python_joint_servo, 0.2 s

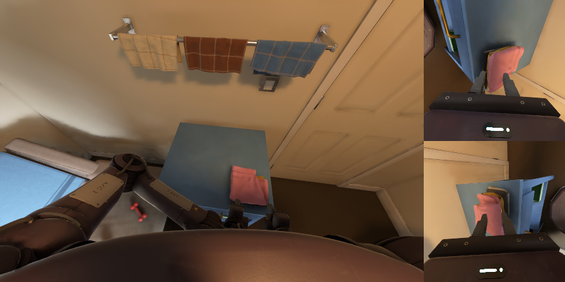R joints -34 61 -64 134 72 -32 -64, 241 -240 131, 69 -10 -72, -71 12 -70, 32. L joints 54 7 -122 114 0 -87 24, 258 -109 133, 62 -26 -74, 73 -15 66, 39. Torso joints 862. Base. Camera 126 -4 765, 60 -1 -80, -2 -100 0
right.servo_j([-0.585, 1.070, -1.112, 2.345, 1.256, -0.553, -1.124])
right.gripper.move(0.032)
left.servo_j([0.948, 0.130, -2.131, 1.996, -0.002, -1.526, 0.424])
left.gripper.move(0.039)
torso.move(0.862)
base.move(0.000, 0.000, 0.000)

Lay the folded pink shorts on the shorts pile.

right.servo_j([-0.595, 1.156, -1.098, 2.364, 1.234, -0.562, -1.045])
right.gripper.move(0.064)
left.servo_j([0.886, 0.254, -2.031, 2.058, -0.036, -1.489, 0.343])
left.gripper.move(0.072)
